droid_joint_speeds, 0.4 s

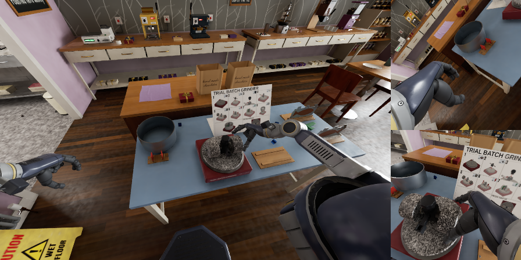R joints 90 72 -96 94 100 -46 4, 471 -326 166, 0 51 -86, 100 0 0, 96, tips 15 -12 123, 24 103 125, 6 106 126, -10 40 65, -22 39 60. L joints 85 47 -50 110 66 -99 -20, 397 380 238, 0 0 -100, -94 34 0, 49, tips 15 -15 125, 24 -79 125, 6 -79 125, -10 -40 66, -21 -39 60. Torso joints 626. Base. Camera 110 -17 687, 67 -15 -73, -21 -98 0

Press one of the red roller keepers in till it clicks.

[0.00, 0.15, 0.12, 0.03, 0.12, -0.10, 0.05, 0.00, 0.000, 0.000, 0.000, 0.000, 0.000, 0.000, 0.000, 0.000, 0.000, 0.000, 0.000, 0.000, 0.000, 0.000, 0.000, 0.00, 0.00, 0.00, 0.00, 0.00, 0.00, 0.00, 0.48, 0.000, 0.000, 0.000, 0.000, 0.000, 0.000, 0.000, 0.000, 0.000, 0.000, 0.000, 0.000, 0.000, 0.000, 0.000, 0.000, 0.000, 0.000, 0.000]
